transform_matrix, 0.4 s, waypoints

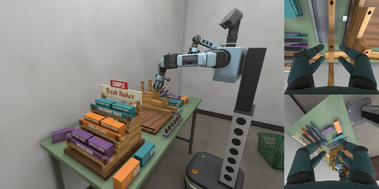R 444 -279 408, 9 22 -97, -93 37 0, 29, tips 19 -22 131, 19 22 131, -19 23 131, -19 -23 131. L 556 149 181, 25 3 -97, -13 99 0, 36, tips 19 26 131, 19 -26 131, -19 -26 131, -19 26 131. Base. Camera -155 1209 532, 61 -73 -31, -76 -65 0
right matrix: -0.364 -0.927 0.087 0.444 -0.900 0.374 0.223 -0.279 -0.240 0.003 -0.971 0.408; gripper: 0.029; thumb: 0.019 -0.022 0.131; index: 0.019 0.022 0.131; middle: -0.019 0.023 0.131; ring: -0.019 -0.023 0.131
left matrix: -0.959 -0.127 0.253 0.556 -0.123 0.992 0.031 0.149 -0.255 -0.001 -0.967 0.181; gripper: 0.036; thumb: 0.019 0.026 0.131; index: 0.019 -0.026 0.131; middle: -0.019 -0.026 0.131; ring: -0.019 0.026 0.131
base: 0.000 0.000 0.000

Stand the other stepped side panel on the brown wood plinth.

right matrix: -0.364 -0.927 0.086 0.444 -0.900 0.374 0.224 -0.279 -0.240 0.004 -0.971 0.408
left matrix: -0.959 -0.126 0.254 0.556 -0.122 0.992 0.030 0.150 -0.256 -0.002 -0.967 0.130; gripper: 0.022; thumb: 0.019 0.021 0.130; index: 0.019 -0.019 0.130; middle: -0.019 -0.020 0.130; ring: -0.019 0.019 0.130
